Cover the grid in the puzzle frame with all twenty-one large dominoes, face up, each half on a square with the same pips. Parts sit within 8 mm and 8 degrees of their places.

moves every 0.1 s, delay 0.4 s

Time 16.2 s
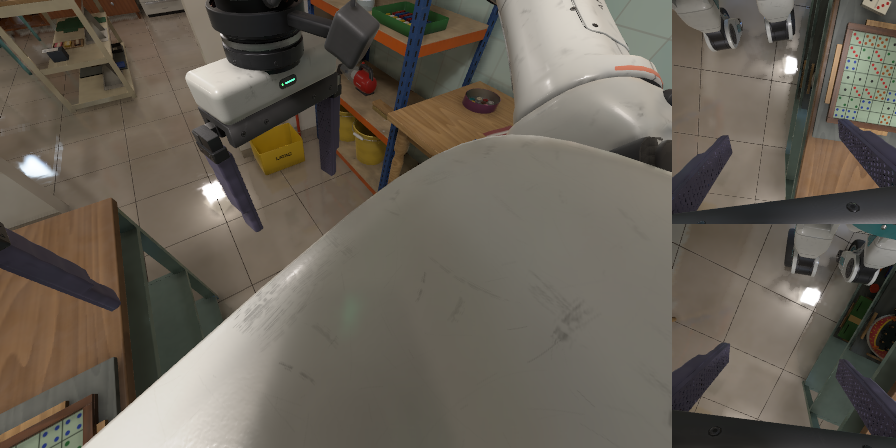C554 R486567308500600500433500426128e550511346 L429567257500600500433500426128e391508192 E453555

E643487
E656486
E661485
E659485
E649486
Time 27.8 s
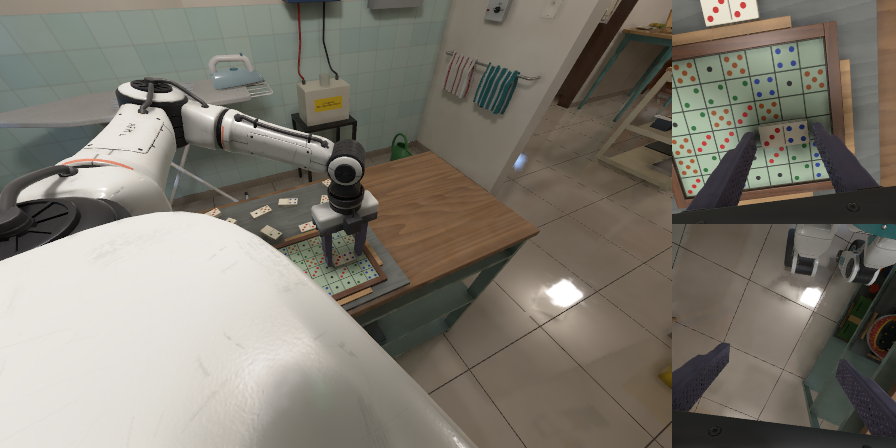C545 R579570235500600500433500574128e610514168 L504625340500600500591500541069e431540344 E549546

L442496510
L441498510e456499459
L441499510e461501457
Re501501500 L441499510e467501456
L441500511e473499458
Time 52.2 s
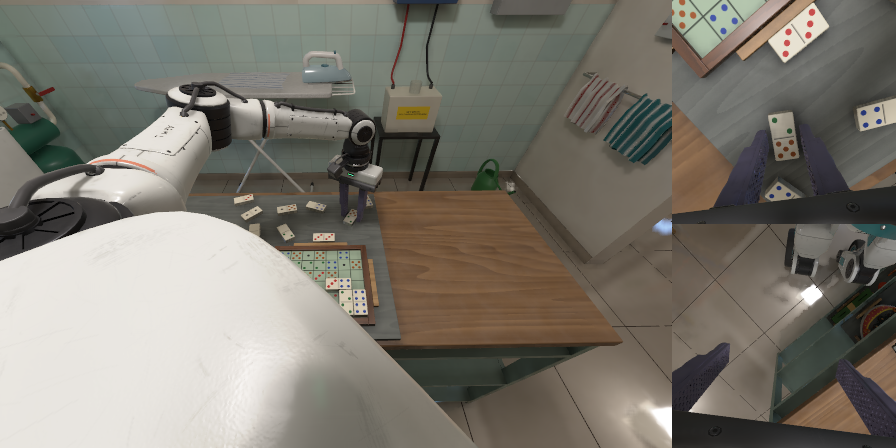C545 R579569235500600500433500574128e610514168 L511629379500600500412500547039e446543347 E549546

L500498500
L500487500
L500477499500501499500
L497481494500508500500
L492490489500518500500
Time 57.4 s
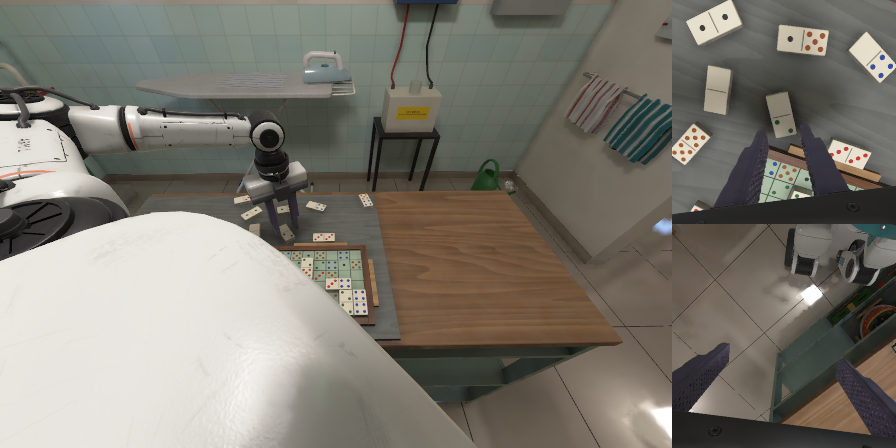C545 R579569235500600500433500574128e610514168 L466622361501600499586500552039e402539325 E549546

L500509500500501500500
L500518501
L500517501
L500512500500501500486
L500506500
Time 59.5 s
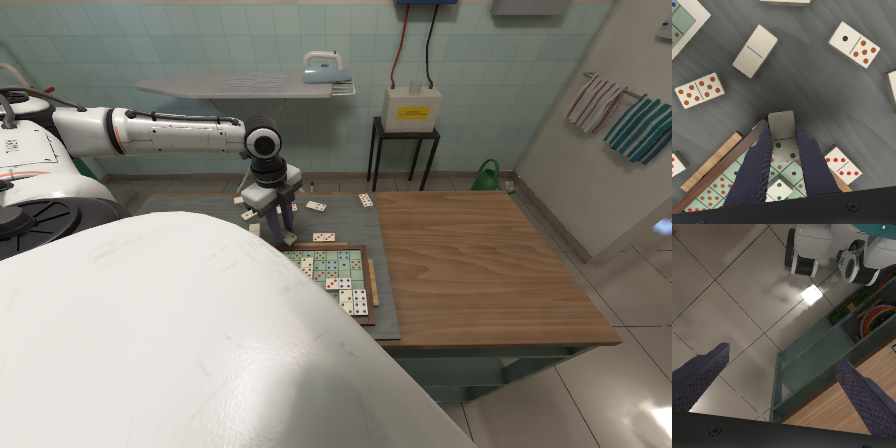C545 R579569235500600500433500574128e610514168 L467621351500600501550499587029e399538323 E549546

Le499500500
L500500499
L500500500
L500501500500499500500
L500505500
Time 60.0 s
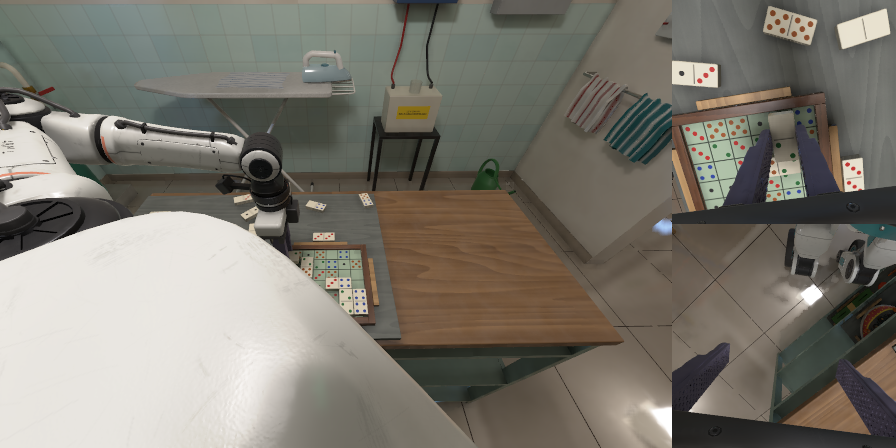C545 R579569235500600500433500574128e610514168 L470621336500600500498500600029e399538322 E549546

L500509500500499500500
L502509500
L503507500
L502504500
L501503500
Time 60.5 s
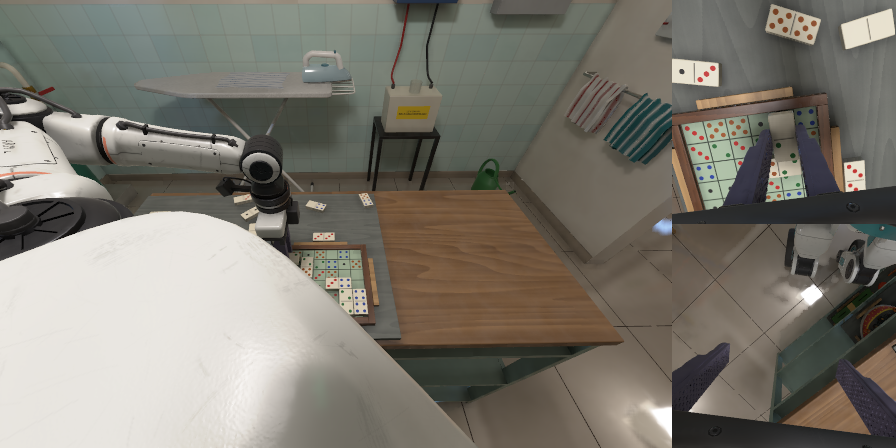C545 R579569235500600500433500574128e610514168 L470623336500600500497500600029e399538322 E549546

L501503500
L500504501
hold
L500501500500499500510
hold
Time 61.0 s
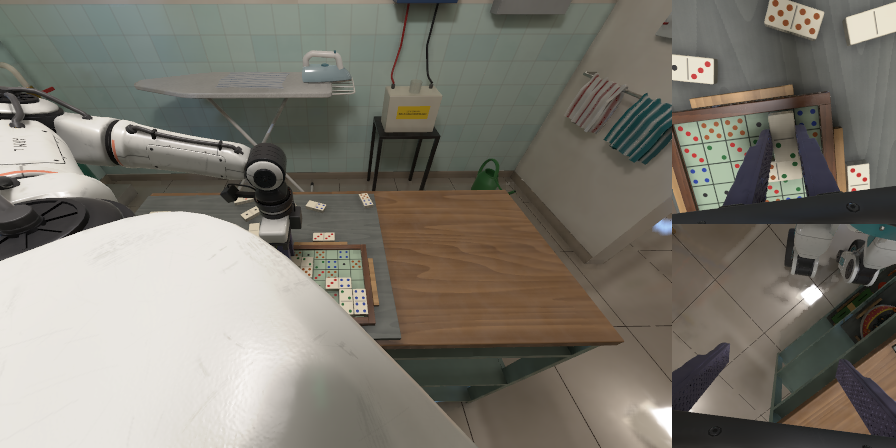C545 R579569235500600500433500574128e610514168 L471626336500600500497500600029e400538324 E549546

hold
hold
hold
hold
L500493500
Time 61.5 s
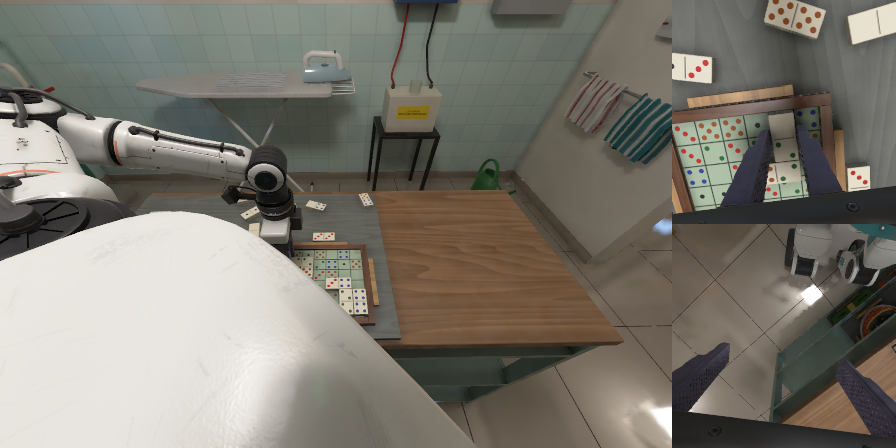C545 R579569235500600500433500574128e610514168 L471627336500600500496500600039e401538324 E549546

L501485501500500500530
L508485509
L517490520500498500500
L527493532500496500500
L535494541500496500500
L540495546500495500500e542499531
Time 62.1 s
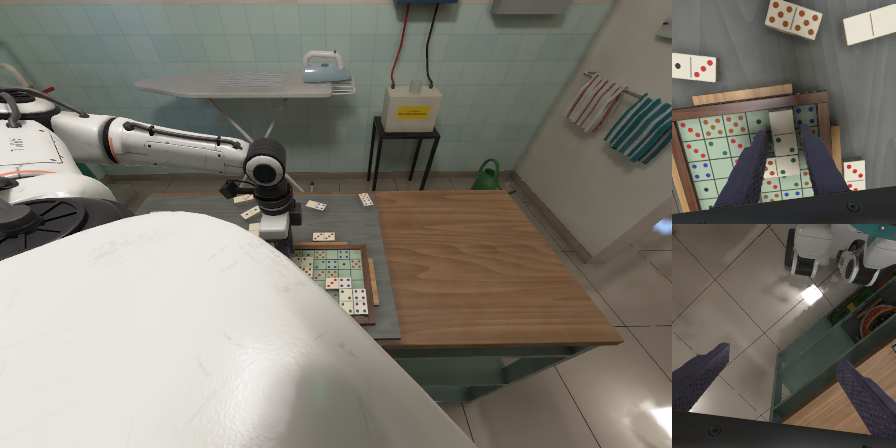C545 R579569235500600500433500574128e610514168 L472623337500600500496500600039e400538323 E549546

L542497549501495500500e546496529
L542500550501495500500e549497525
L542502550501495500500
L542503551501495499500
L541504550501495499500
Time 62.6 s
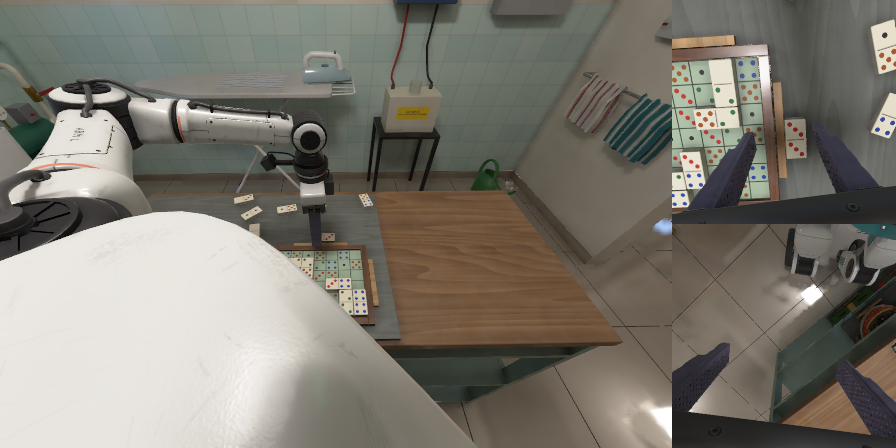C545 R579570235500600500433500574128e610514168 L489620358500600499488501599069e416540336 E549546

L538505546502495500500
L535505542502495500500
L527504533e548505498
L518503523502498500500e536501496
L509501513
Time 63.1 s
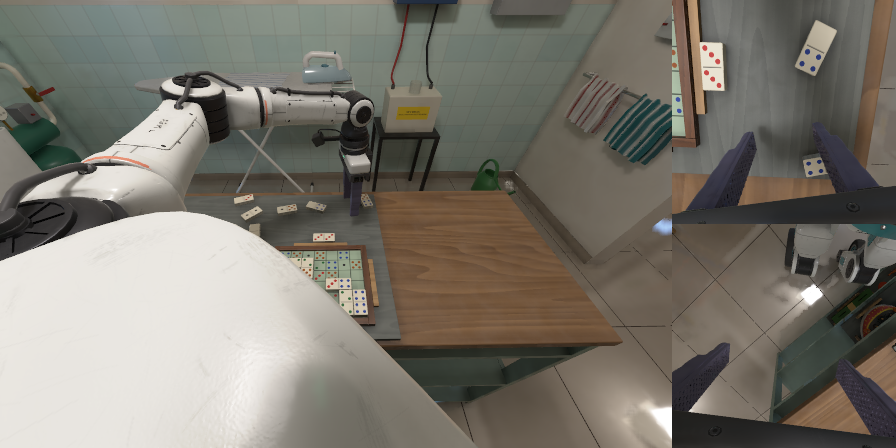C545 R579569235500600500433500574128e610514168 L512621385500600498478502598069e446540347 E549546

hold
hold
hold
L499509501
L499518501
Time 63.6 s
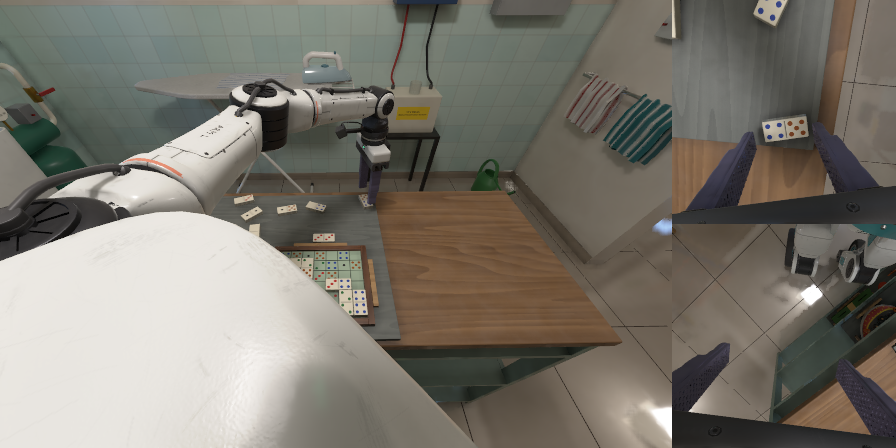C545 R579570235500600500433500574128e610514168 L523623398500600499474501597069e470543347 E549546

L500518500
L501512500500500500486
L500506500
hold
hold
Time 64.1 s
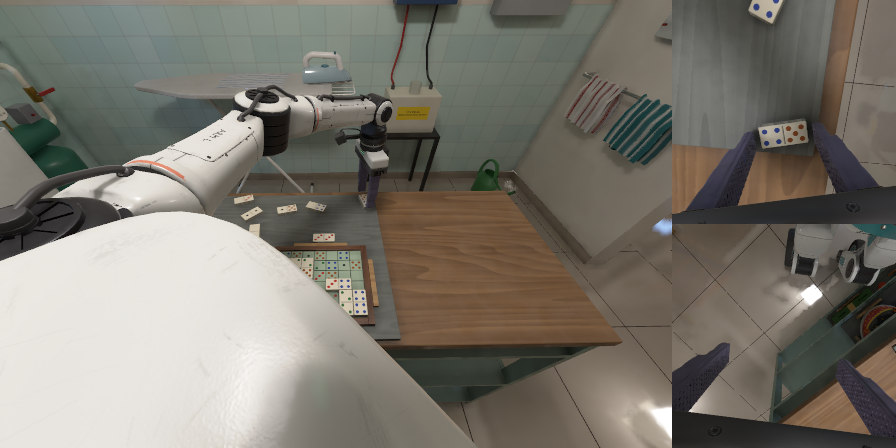C545 R579570235500600500433500574128e610514168 L523628398500600500474500597069e470545347 E549546

hold
L500500500
L500498500
L500488500
L499478499500501499500
L492480491500508500500
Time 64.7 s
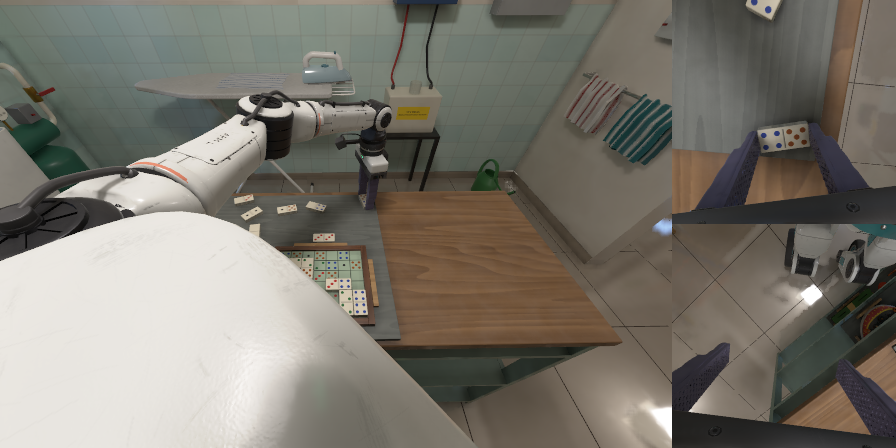C545 R579570235500600500433500574128e610514168 L523630398500600500474500597059e471547346 E549546

L483488483500517500500
L473493473499527500500
L465494465499535500500e444491499
L460495459499539500500e442491494
L458497456499541501500
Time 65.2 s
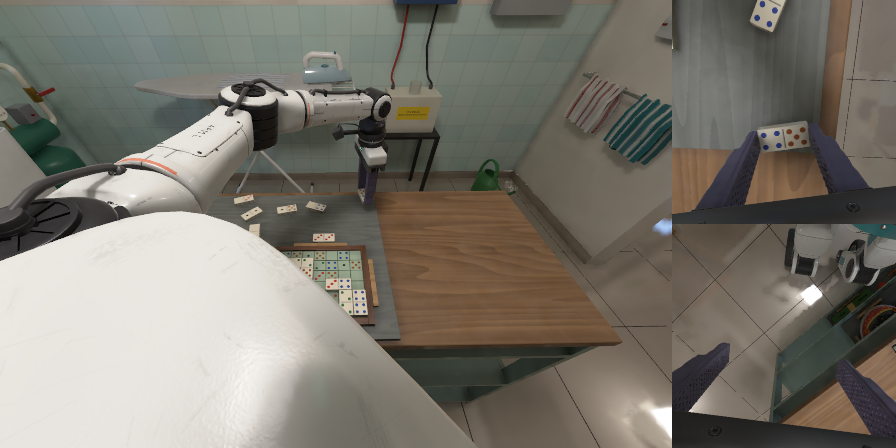C545 R579570235500600500433500574128e610514168 L521623395500600501483499598059e465543347 E549546

L457500456499543501500
L457502456498543501500
L458503456498542501500
L458503457499542501500
L460504460499540501500
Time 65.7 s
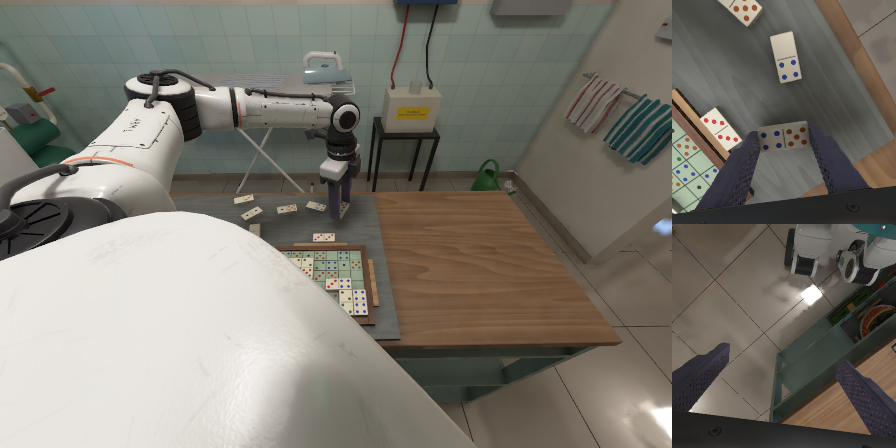C545 R579570235500600500433500574128e610514168 L501620375500600502550498586059e435539345 E549546

L464504463499536501500
L473503472499528501500
L482502482499518500500
L491502491499509500500
hold
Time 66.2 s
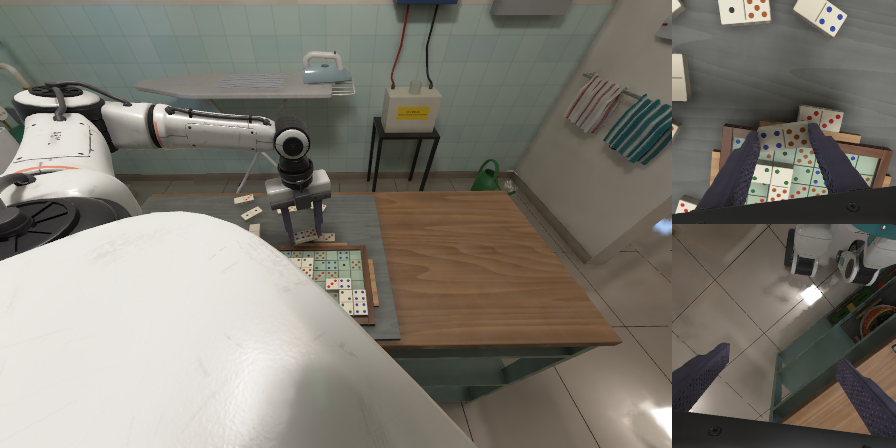C545 R579570235500600500433500574128e610514168 L478621352500600501597499526059e409539332 E549546

L500500500
hold
hold
L500505501
L500510501
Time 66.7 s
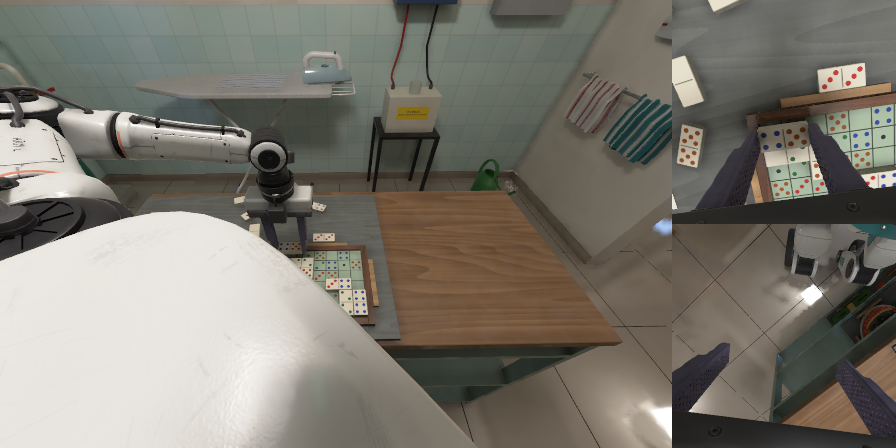C545 R579570235500600500433500574128e610514168 L472622344500600500600500502059e401538324 E549546

L499509498
L499506496
L500504497e501503500
L500503499e501503500
L500503500e501501500
L499503500e502500501
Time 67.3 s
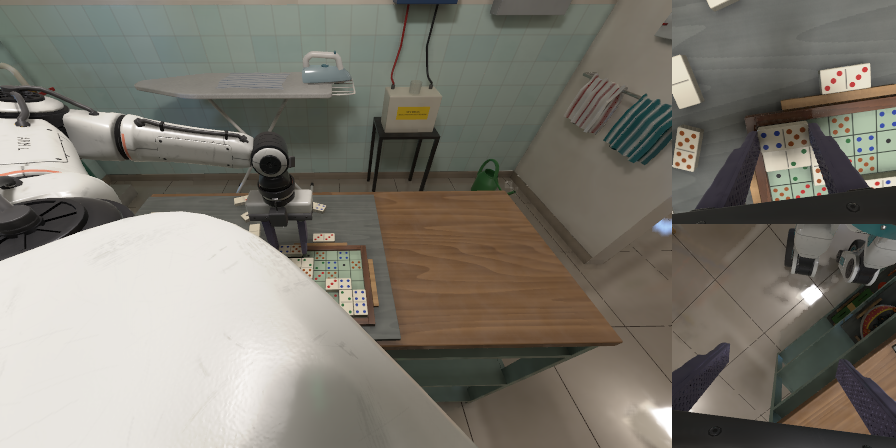C545 R579570235500600500433500574128e610514168 L471625344500600500600500502059e401538325 E549546

L499503500e502500500
L500502500500500500510e501501500
hold
hold
hold
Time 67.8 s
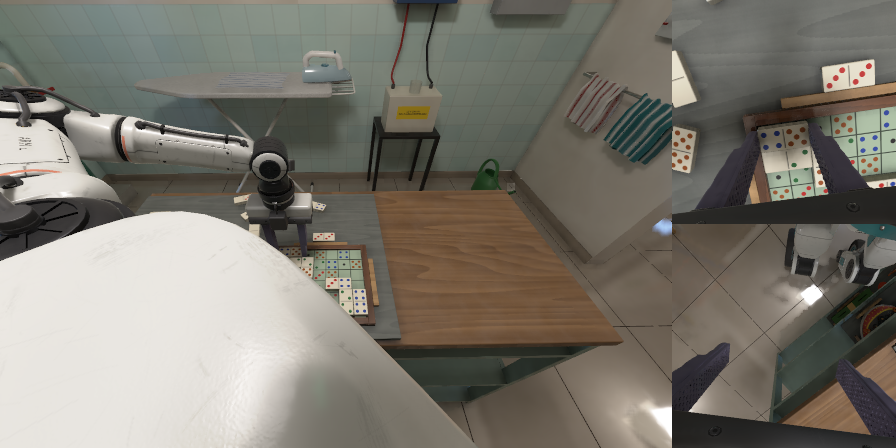C545 R579569235500600500433500574128e610514168 L471627344500600500600500502059e401538325 E549546

hold
hold
hold
hold
L499486500
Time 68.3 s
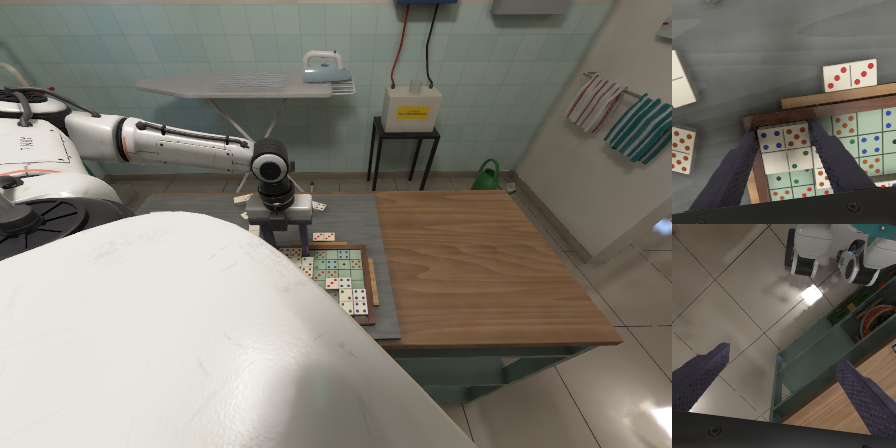C545 R579569235500600500433500574128e610514168 L471627344500600500600500502069e401538325 E549546

L499473500
L500471500
L500475500
L500486500
L500496500
L500500500
hold
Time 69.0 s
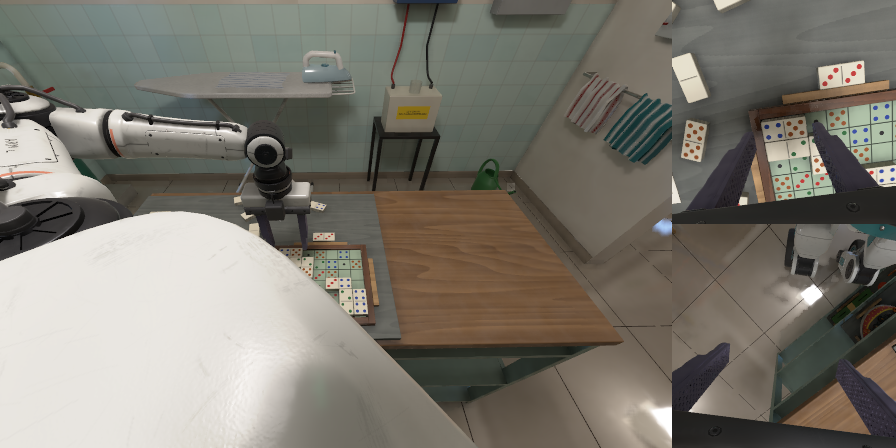C545 R579569235500600500433500574128e610514168 L471618344500600500600500502069e400538323 E549546

B500500501
B500500508
B500500520
B500500535
L499500500 B500500548
R500500501 B500500559
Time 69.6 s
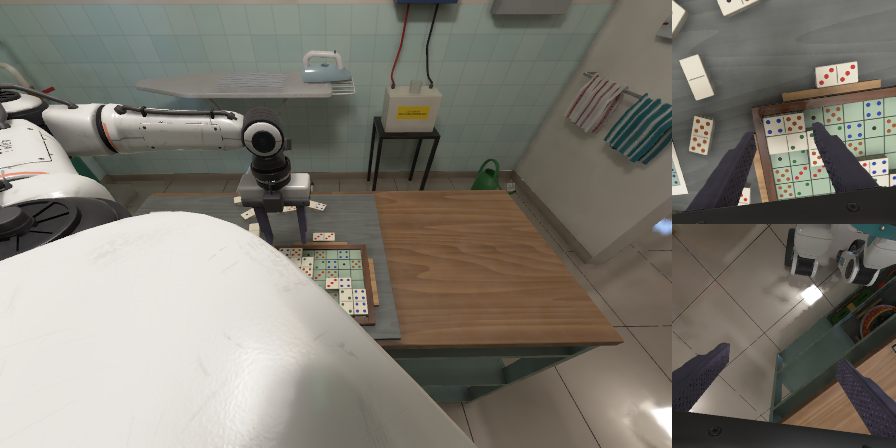C545 R579569235500600500433500574128e610514168 L471614344500600500600500502069e399537323 E549546

L499500500 B500500566
B500500570
R499500500 B500500571
B500500569
B500500563
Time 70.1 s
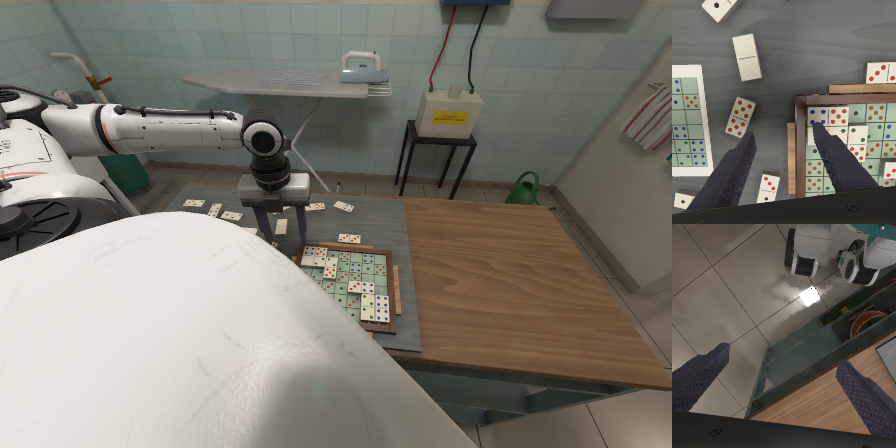C545 R579569236500600500433500574128e610514168 L471614344500600500600500502069e399537322 E549546

B500500555
B500500544
B500500531
L501500500 B500500516
R501500499 L502500500
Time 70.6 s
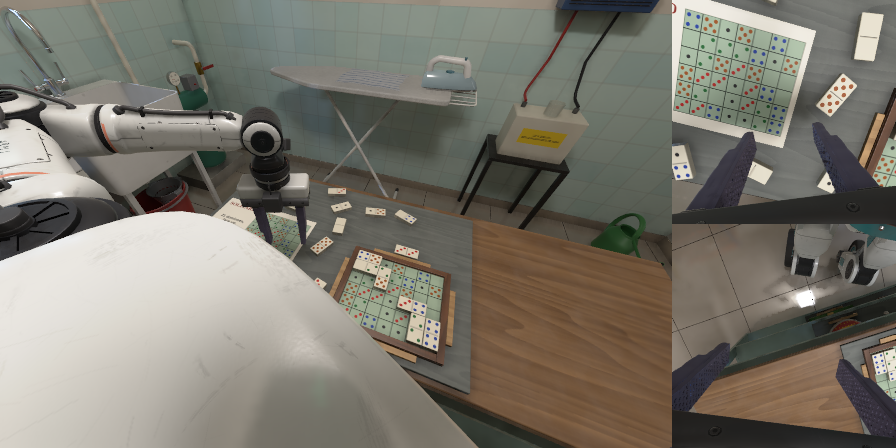C545 R579569236500600500433500574128e610513168 L471614344500600500600500502069e399537322 E549546

hold
hold
hold
L490498501500495500500
L479496503500489500500
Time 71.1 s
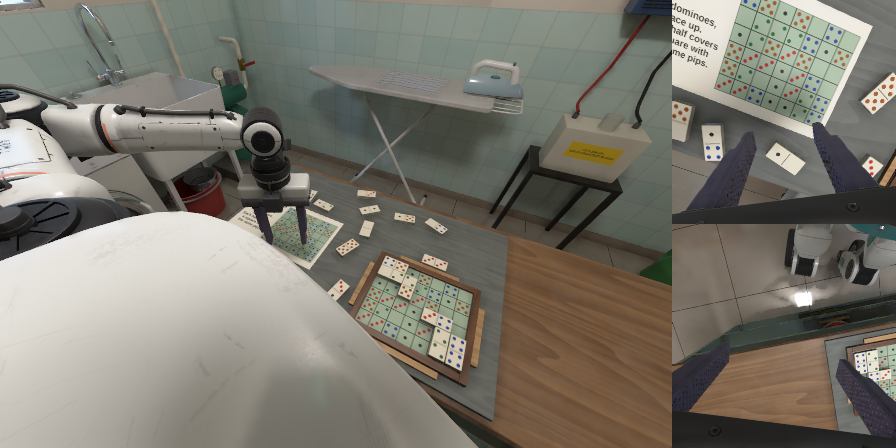C545 R579569235500600500433500574128e610514168 L471614344500600500600500502069e399537322 E549546

L468497505500483500500
L459500507500479500500
L453504507500476500500
L451507507500474500500e480499463
L450510508500474500500e484500466
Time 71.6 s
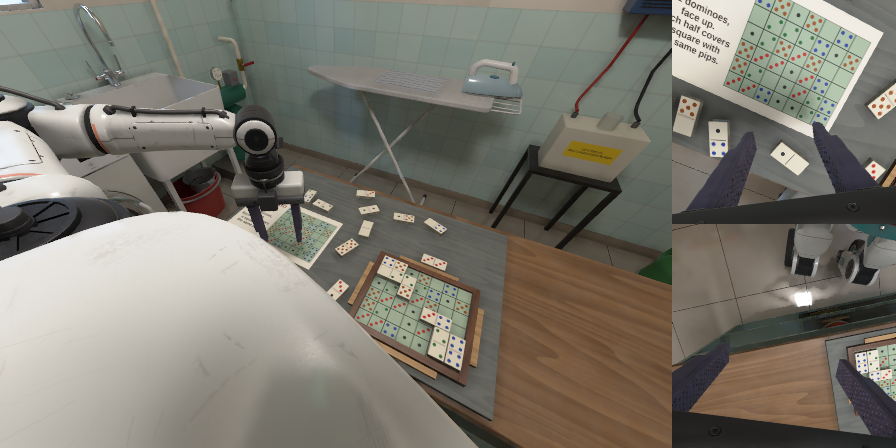C545 R579569235500600500433500574128e610514168 L467613344500600500599500510069e396537319 E549546

L451512508500474500500e487499469
L453513507500476501500e492498477
L458513506500478501500e494499481
L469509505500483501500e496501487
L479506503500489501500e498499493
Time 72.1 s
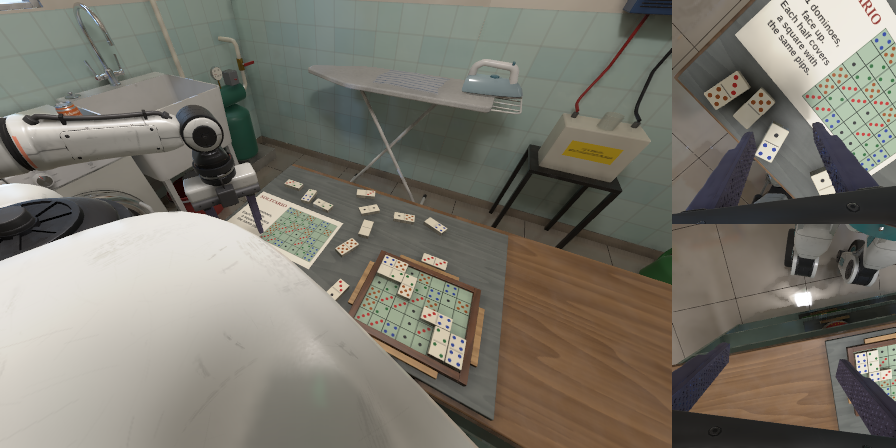C545 R579568235500600500433500574128e610513168 L441616348501600500584499554069e385535299 E549546

L490503502500495500500e499499497
hold
L500500500
hold
L500501500
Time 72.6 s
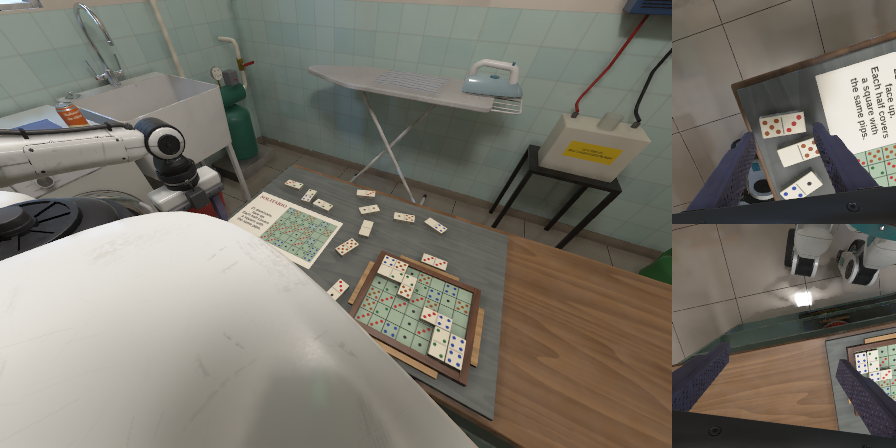C545 R579569235500600500433500574128e610514168 L421622351500600500559500580069e382535290 E549546

L501509501
L501516502
L500516502500501501500
L500512501500501500486
L501506500
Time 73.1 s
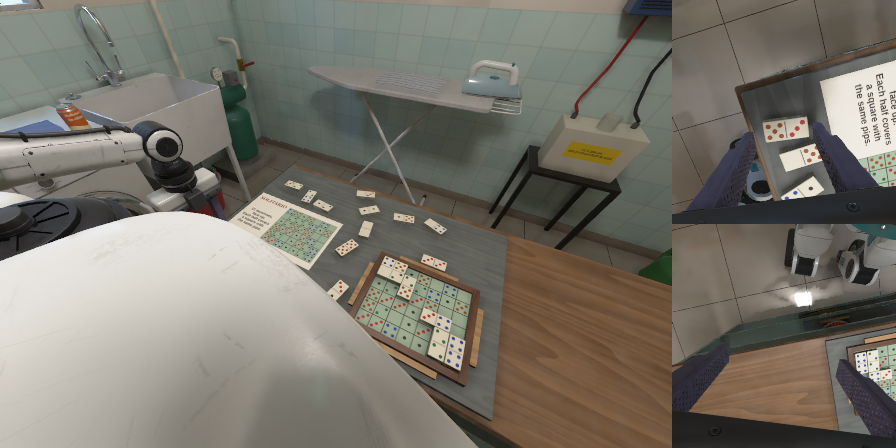C545 R579569235500600500433500574128e610514168 L421623351501600500559500581069e382536290 E549546

hold
hold
hold
hold
L500498500
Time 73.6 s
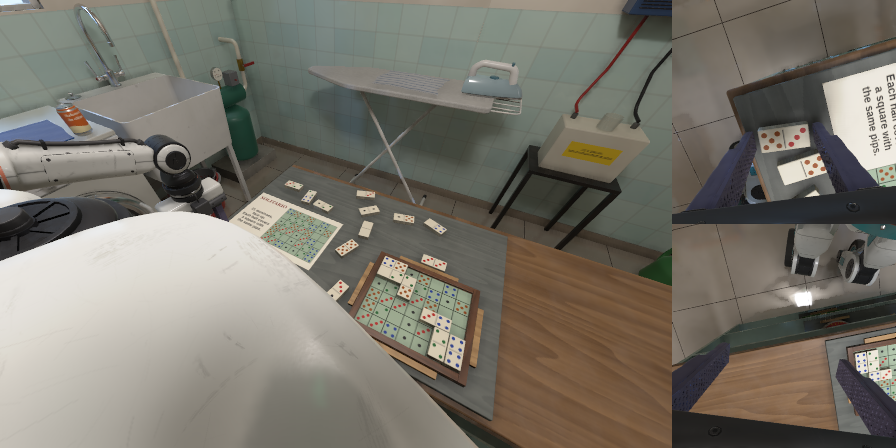C545 R579569235500600500433500574128e610514168 L421630352500600500559500580069e382536293 E549546

L500487500
L502478499500499500500e498499493
L511482496500495501500e500501499
L524491493500491501500e502501507
L539495488500486500500e505501515
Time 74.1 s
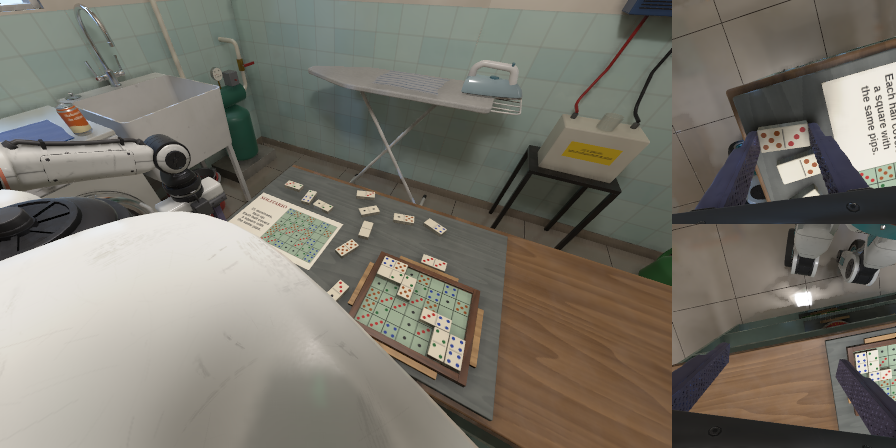C545 R579569235500600500433500574128e610514168 L421628352500600500559500580059e382536292 E549546

L550495484500481499500e508501522
L556495482499478500500e510505530
L559496481499477500500e516507537
L561498481500477499500
L561498481500477499500
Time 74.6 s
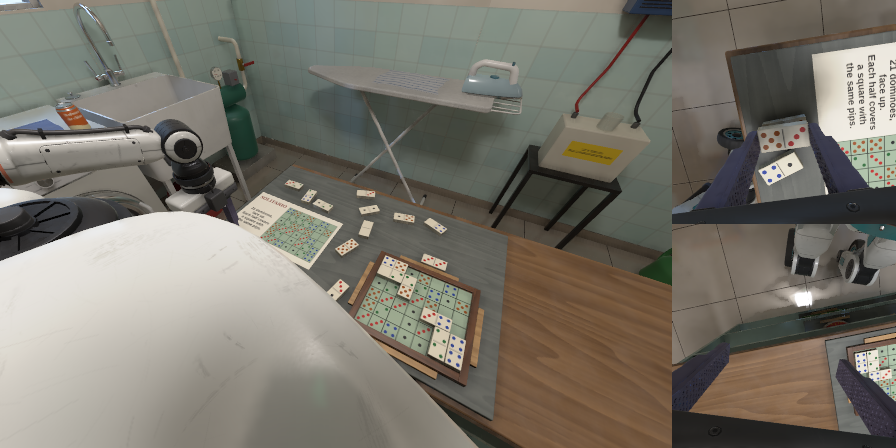C545 R579569235500600500433500574128e610514168 L434621348500600501544499590059e383535294 E549546

L560498481499476499500
L560500481499476499500
L560501481500476499500
L560500481500476499500
L561500481500477499500
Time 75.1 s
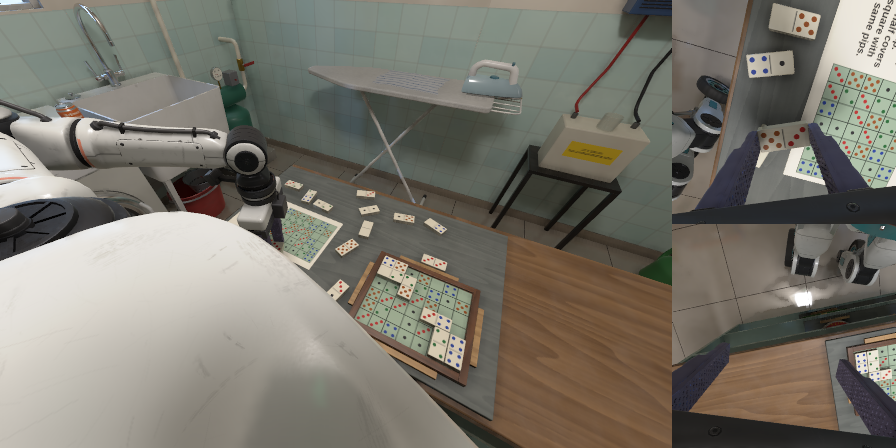C545 R579569235500600500433500574128e610514168 L467619338499600501502499600059e394538316 E549546

L561501481500477499500e568500530
L560502480500476499500
L560501481500476499500
L560502481499477499500
L560502481499477499500
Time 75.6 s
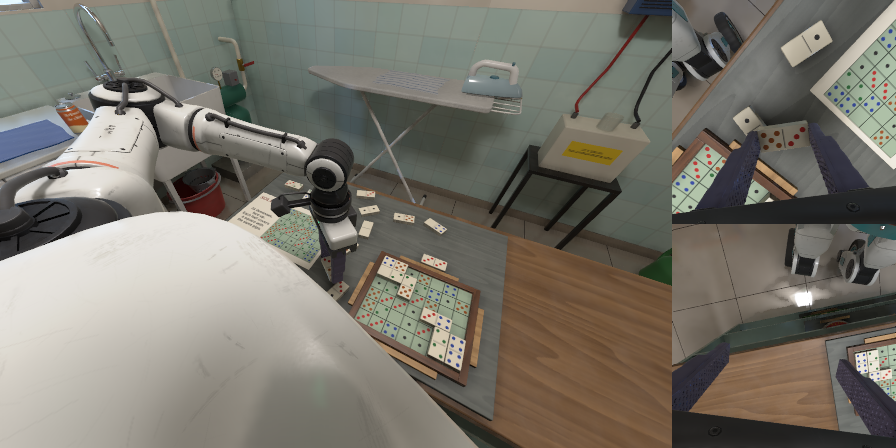C545 R579569235500600500433500574128e610514168 L501620327499600500459499591059e425540341 E549546

L557502482500478499500
L551502484500480499500
L538502488500485498500e536500491
L525501493500490498500e523498493
L513500498e509500497
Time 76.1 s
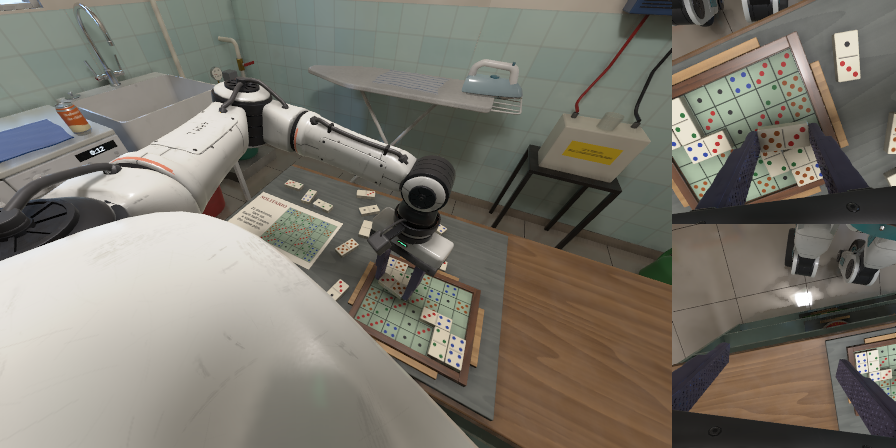C545 R579569235500600500433500574128e610513168 L534620317499600500423499564059e463542348 E549546

Le502503499
hold
hold
L500505500
L500510500
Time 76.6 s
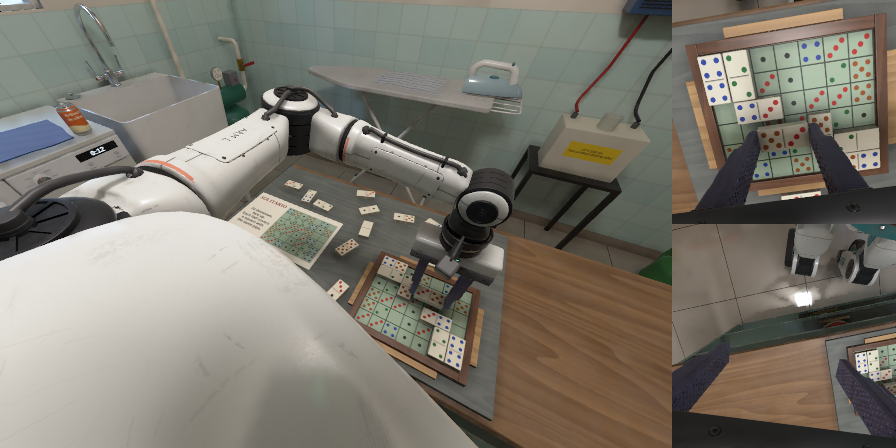C545 R579569235500600500433500574128e610514168 L549621312500600500412500548059e482543344 E549546

L498510500
L497506499501500500500
L498503499502500502500
L499502499503500505500
L500502500503500507500
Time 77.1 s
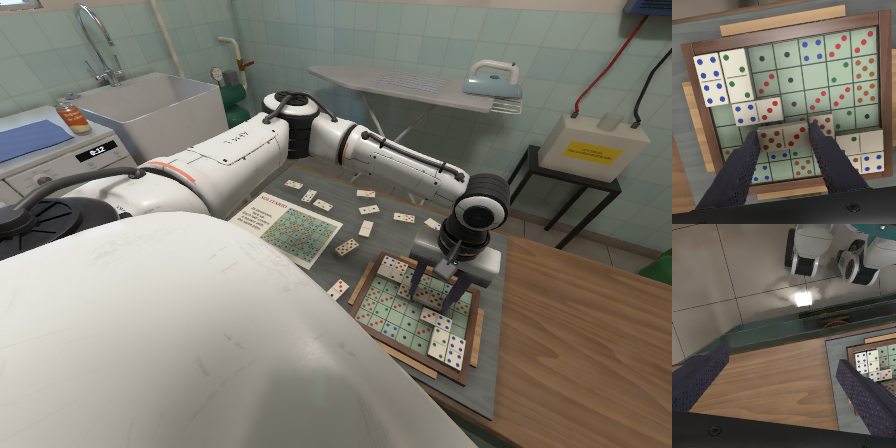C545 R579569235500600500433500574128e610514168 L549624312500600500412500548059e482545344 E549546

L500502500504500507510
L500501500503500504500
hold
L500500500
hold
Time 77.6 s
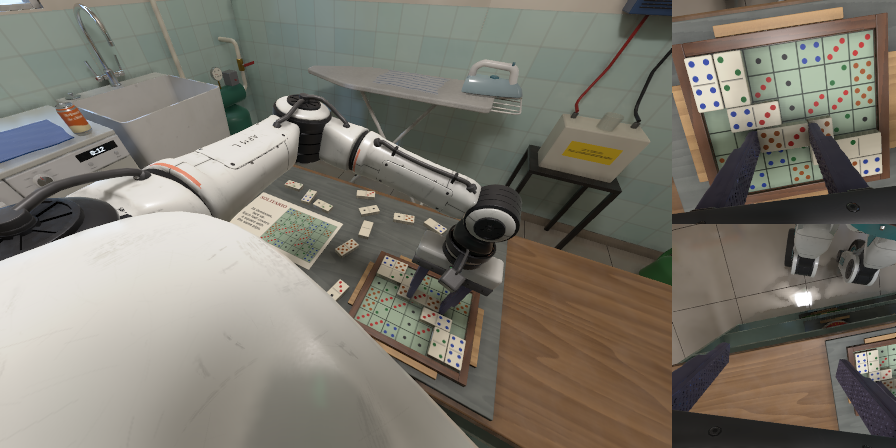C545 R579569235500600500433500574128e610514168 L548626312492600504413491548059e486545342 E549546

hold
L500494500499500499500
L499489501
L494489509499504499500
L486492519498509499500
L476494531498514500500e464493513
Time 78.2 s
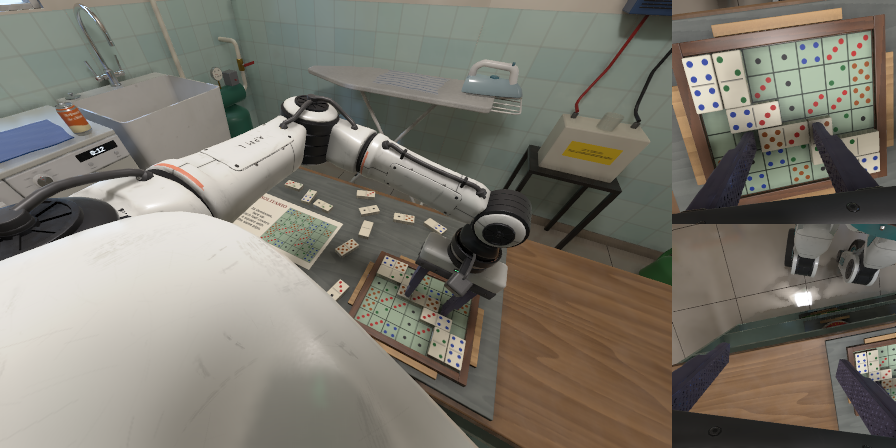C545 R579569235500600500433500574128e610514168 L548626312490599506413488547069e489545341 E549546

L469494539498518500500e456491513
L466495544498521500500e451491511
L464496547498522500500
L464497548498522500500
L463499548498522500500
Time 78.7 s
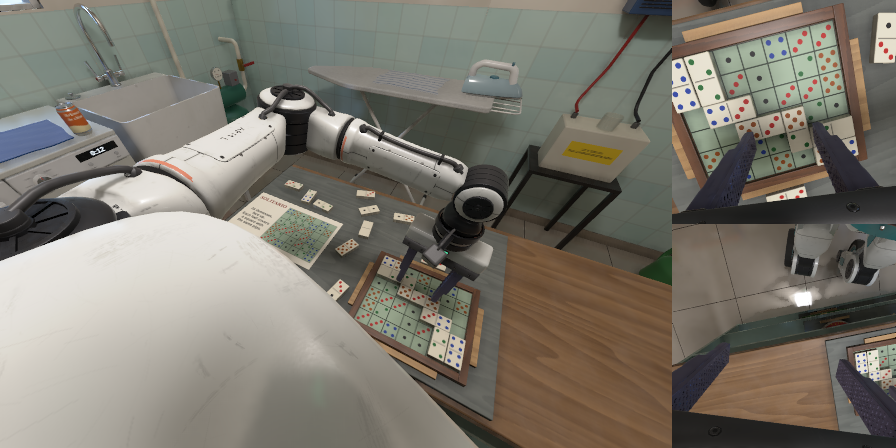C545 R579569235500600500433500574128e610514168 L542621320493600504419491559069e478542345 E549546

L463500547499522500500
L464500547499522500500
L464501548499522500500
L464502548499523500500e472498494
L463502548499523499500e477498494
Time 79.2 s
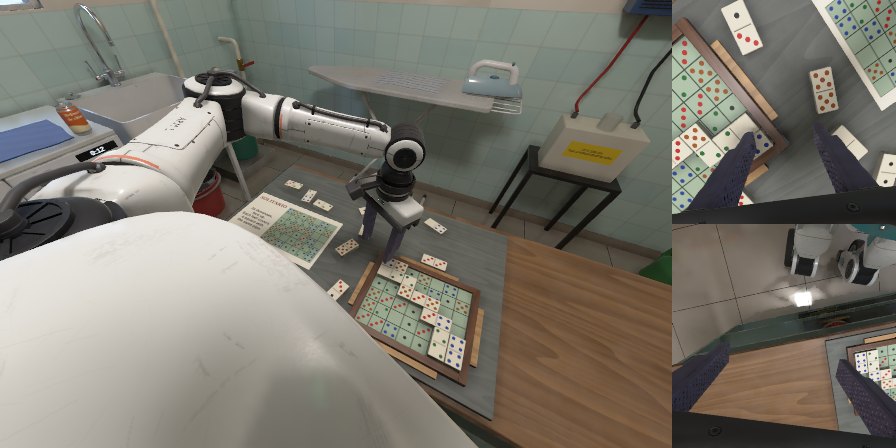C545 R579569235500600500433500574128e610514168 L522619345495600502450496586069e451540348 E549546

L463502548500522499500e482499495
L464503547500522499500e487500496
L465504547500522499500e492501497
L466504545500521500500e498501499
L469503540500519500500
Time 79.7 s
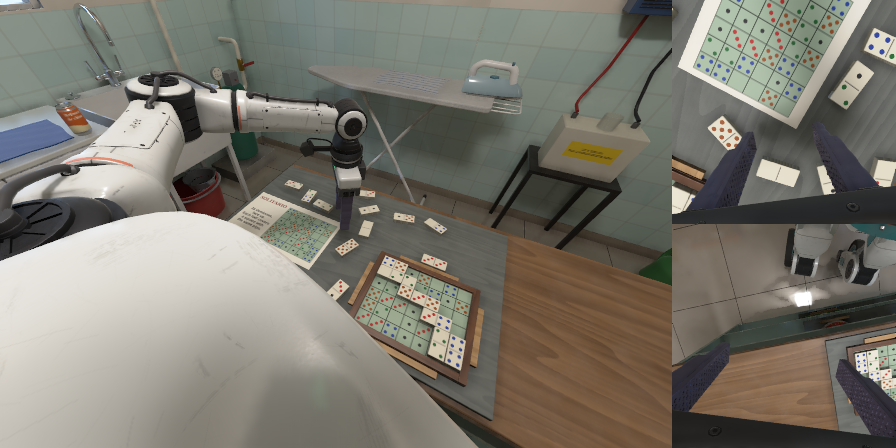C545 R579569235500600500433500574128e610514168 L502620372498600501490499599069e434539345 E549546

L477502530501515500500
L485501520501510500500
L494500510501505500500
L499500503
hold
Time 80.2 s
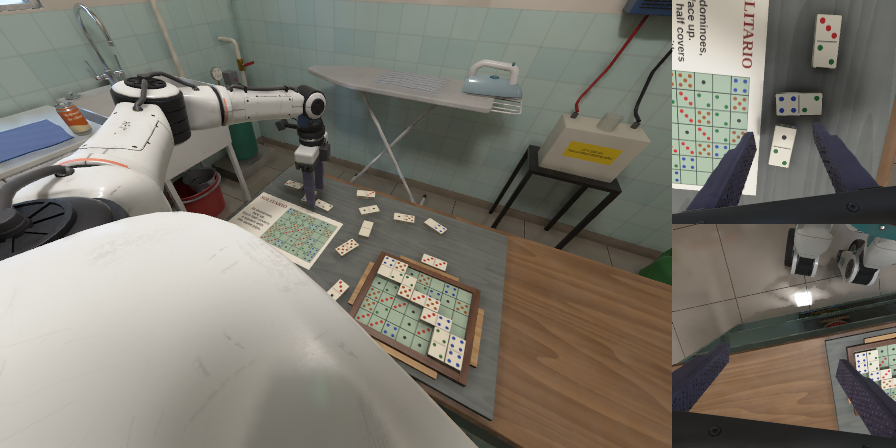C545 R579569235500600500433500574128e610514168 L482621396500600499529501596069e431540344 E549546

hold
L500510501
L499518501
L499517501
L500511501500500500486
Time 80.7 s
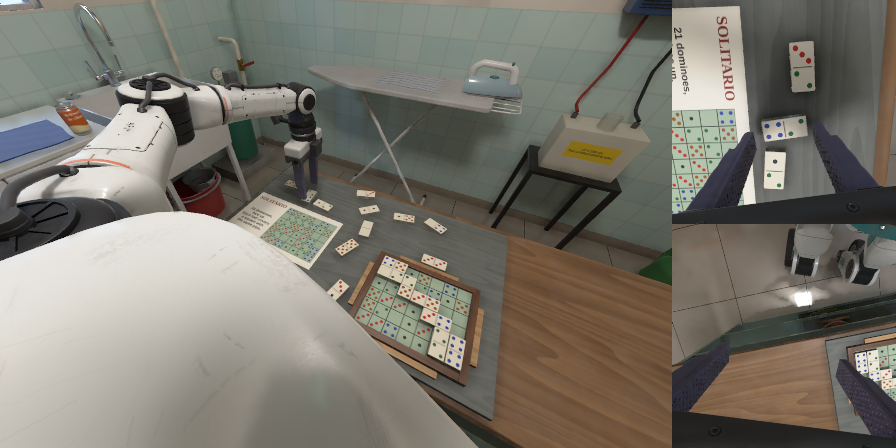C545 R579569235500600500433500574128e610514168 L478622402500600500538500593069e432540344 E549546

L500506500
hold
hold
hold
hold
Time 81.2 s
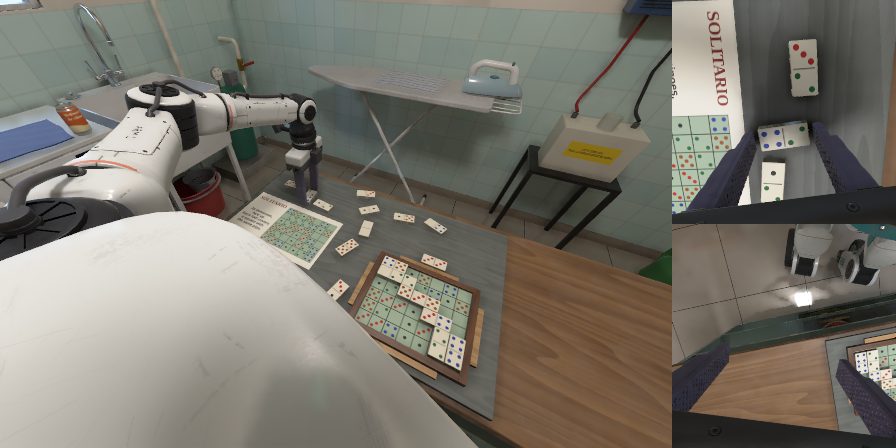C545 R579569235500600500433500574128e610514168 L478628402500600500538500592069e434543344 E549546

L500497500
L500487500
L501478498
L508482491500496500500
L516490482500491500500
L525494472499486500500
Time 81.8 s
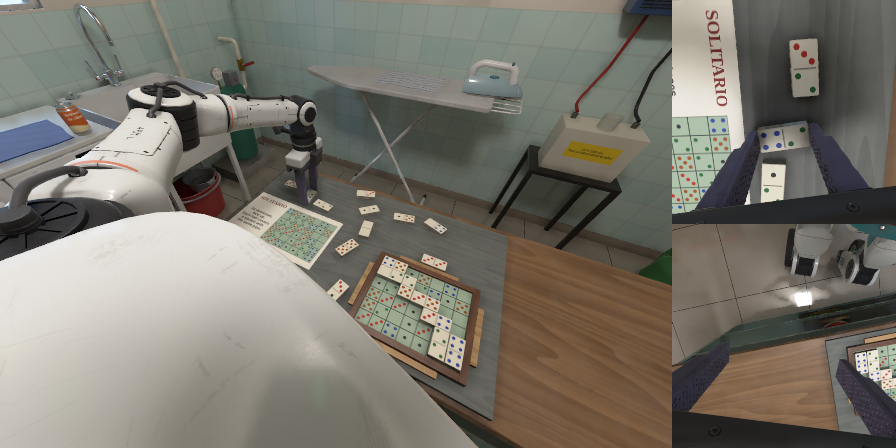C545 R579569235500600500433500574128e610514168 L478629402500600500538500592059e433543344 E549546

L532495464499482500500e501495501
L536495458500479500500e504494502
L538496456500478500500
L539498455499478499500
L540499456499478499500
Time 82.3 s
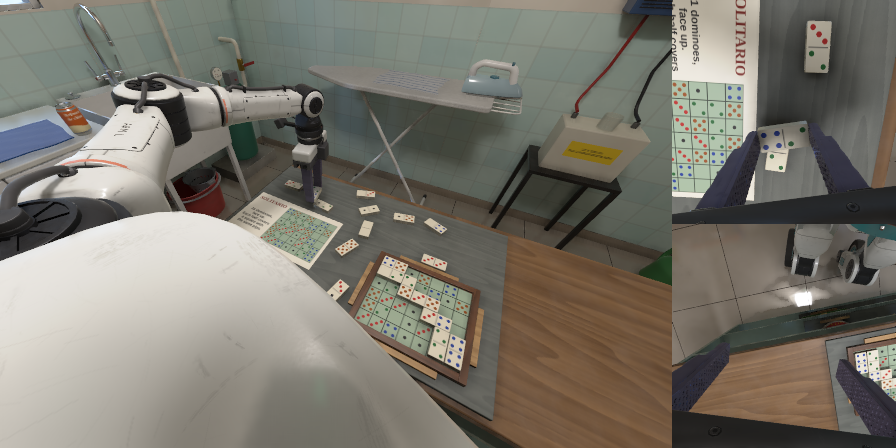C545 R579569235500600500433500574128e610514168 L485621395500600501526499597059e431540343 E549546

L539500456499477500500
L539500455499477500500e526499506
L539501456499478499500e529500505
L539501456499478499500e533499505
L539502456499477500500
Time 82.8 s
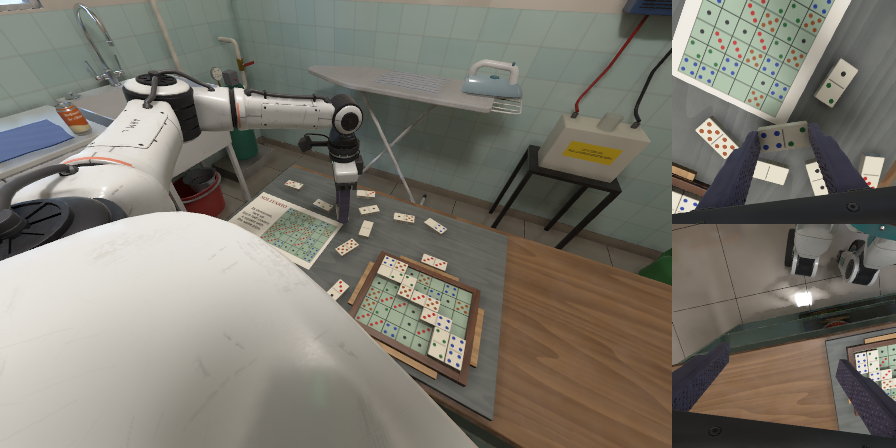C545 R579569235500600500433500574128e610514168 L506619371500600501485499599059e436539345 E549546

L539501456500477500500
L539502456500478499500
L538503456499478499500
L536503459499479499500
L533502463500481499500
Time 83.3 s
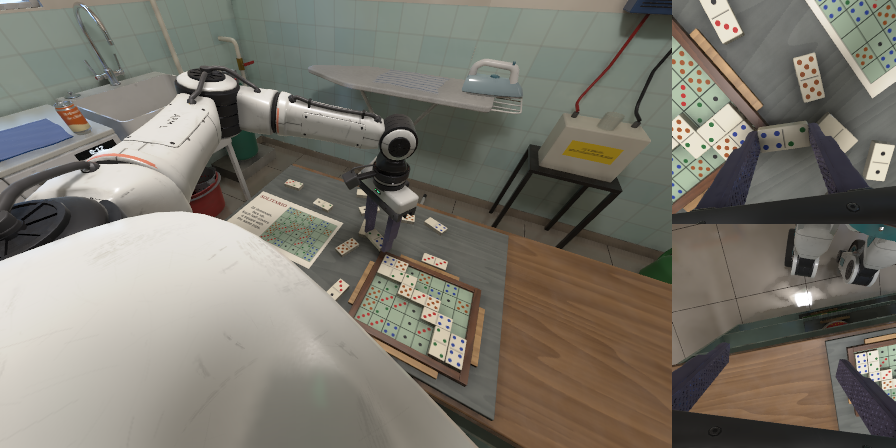C545 R579568235500600500433500574128e610513168 L528619347500600501445499583059e454538348 E549546

L525501472500485499500e529499492
L516501482500490500500
L508500492
L502500497499499499500
hold
